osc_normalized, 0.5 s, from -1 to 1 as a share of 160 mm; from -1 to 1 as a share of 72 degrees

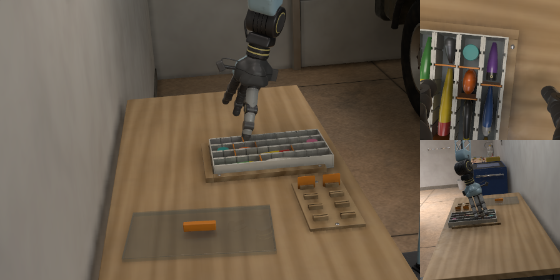R 547 -241 95, 26 -9 -96, -35 -94 0, 152, tips 0 -89 176, 30 121 160, 0 86 179, -30 121 160. Camera 1320 1208 723, -39 -84 -38, -89 45 -7

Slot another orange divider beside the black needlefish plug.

[-0.074, 0.373, 0.018, -0.014, 0.041, 0.469, -0.54, 0.000, 0.080, 0.000, 0.000, 0.000, 0.000, 0.000, -0.109, -0.004, 0.000, 0.000, 0.000]
